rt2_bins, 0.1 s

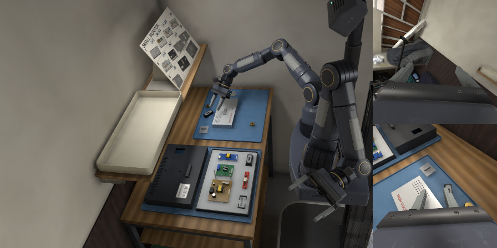R 609 -361 77, 39 61 -70, 84 -54 0, 43. L 116 467 372, 73 68 -7, 66 -67 35, 110. Base. Camera 139 1203 1370, 30 -70 -65, -95 -25 -17

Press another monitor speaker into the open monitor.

0 133 121 128 127 128 125 154 128 128 128 128 128 128 0 128 128 128
